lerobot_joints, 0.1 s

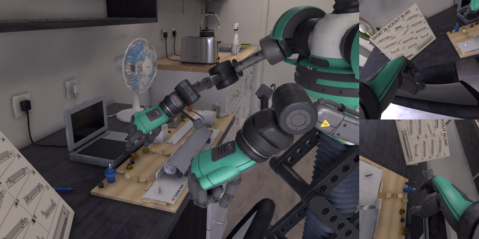R joints 59 29 -69 94 12 -67 26, 606 -80 129, 36 -38 -85, 84 53 12, 31, tips 15 15 124, 15 78 125, 6 44 74, -10 40 66, -22 39 59. L joints 16 58 1 107 72 -73 4, 491 341 200, -6 -19 -98, -97 24 1, 13, tips 15 -27 125, 15 -66 125, 6 -44 75, -10 -41 66, -22 -39 60. Torso joints 268. Base. Camera 625 786 511, -16 -93 -33, -99 17 0
{"right_j1.pos": 59.3, "right_j2.pos": 29.1, "right_j3.pos": -69.0, "right_j4.pos": 94.4, "right_j5.pos": 12.4, "right_j6.pos": -67.1, "right_j7.pos": 25.7, "right_grip.pos": 32, "right_thumb_x.pos": 14.7, "right_thumb_y.pos": 14.9, "right_thumb_z.pos": 123.9, "right_index_x.pos": 15.2, "right_index_y.pos": 78.3, "right_index_z.pos": 125.2, "right_middle_x.pos": 6.3, "right_middle_y.pos": 43.6, "right_middle_z.pos": 74.1, "right_ring_x.pos": -10.0, "right_ring_y.pos": 40.4, "right_ring_z.pos": 66.2, "right_little_x.pos": -21.6, "right_little_y.pos": 38.7, "right_little_z.pos": 59.3, "left_j1.pos": 15.9, "left_j2.pos": 58.4, "left_j3.pos": 1.3, "left_j4.pos": 106.7, "left_j5.pos": 71.8, "left_j6.pos": -72.9, "left_j7.pos": 4.4, "left_grip.pos": 13, "left_thumb_x.pos": 15.0, "left_thumb_y.pos": -27.4, "left_thumb_z.pos": 124.5, "left_index_x.pos": 15.4, "left_index_y.pos": -66.1, "left_index_z.pos": 125.0, "left_middle_x.pos": 6.4, "left_middle_y.pos": -43.7, "left_middle_z.pos": 74.5, "left_ring_x.pos": -9.8, "left_ring_y.pos": -40.5, "left_ring_z.pos": 65.8, "left_little_x.pos": -21.5, "left_little_y.pos": -38.9, "left_little_z.pos": 59.7, "t1.pos": 267.8, "forward.pos": 0.0, "left.pos": 0.0, "turn_left.pos": 0.0}

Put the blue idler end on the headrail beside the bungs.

{"right_j1.pos": 62.0, "right_j2.pos": 26.4, "right_j3.pos": -71.9, "right_j4.pos": 85.8, "right_j5.pos": 12.1, "right_j6.pos": -59.0, "right_j7.pos": 17.6, "right_grip.pos": 32, "right_thumb_x.pos": 14.8, "right_thumb_y.pos": 14.9, "right_thumb_z.pos": 123.9, "right_index_x.pos": 15.3, "right_index_y.pos": 78.3, "right_index_z.pos": 125.2, "right_middle_x.pos": 6.3, "right_middle_y.pos": 43.6, "right_middle_z.pos": 74.1, "right_ring_x.pos": -10.1, "right_ring_y.pos": 40.4, "right_ring_z.pos": 66.2, "right_little_x.pos": -21.2, "right_little_y.pos": 39.2, "right_little_z.pos": 59.1, "left_j1.pos": 16.0, "left_j2.pos": 58.3, "left_j3.pos": 1.2, "left_j4.pos": 106.6, "left_j5.pos": 71.8, "left_j6.pos": -72.9, "left_j7.pos": 4.3, "left_grip.pos": 13, "left_thumb_x.pos": 15.0, "left_thumb_y.pos": -26.9, "left_thumb_z.pos": 124.5, "left_index_x.pos": 15.2, "left_index_y.pos": -66.4, "left_index_z.pos": 125.0, "left_middle_x.pos": 6.4, "left_middle_y.pos": -43.7, "left_middle_z.pos": 74.5, "left_ring_x.pos": -9.9, "left_ring_y.pos": -40.4, "left_ring_z.pos": 64.9, "left_little_x.pos": -21.3, "left_little_y.pos": -38.9, "left_little_z.pos": 59.9, "t1.pos": 268.0, "forward.pos": 0.0, "left.pos": 0.0, "turn_left.pos": 0.0}
